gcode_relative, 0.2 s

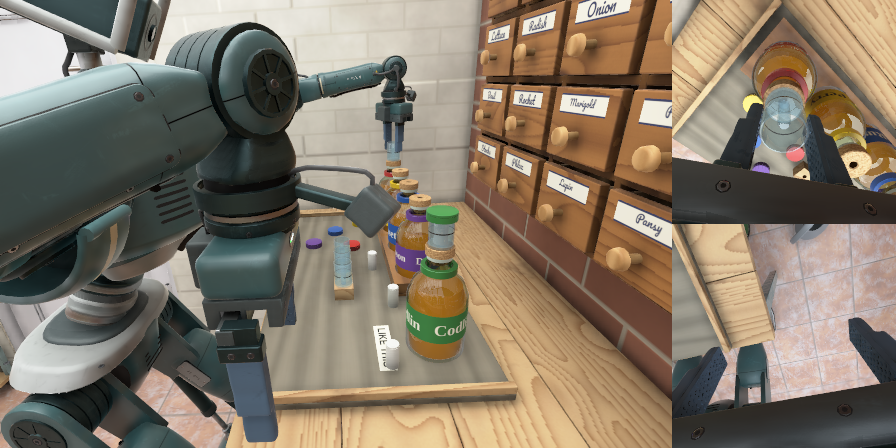R 310 -318 234, 0 0 -100, 0 -100 0, 110. L 529 498 251, 1 2 -100, 51 -86 -1, 37. Base. Camera 371 -546 443, -2 93 -38, 100 0 -5

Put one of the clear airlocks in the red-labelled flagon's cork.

T2 G91 G1 X-0.3 Y0.2 Z-1.0 A0.0 B0.0 C0.0 S34.9
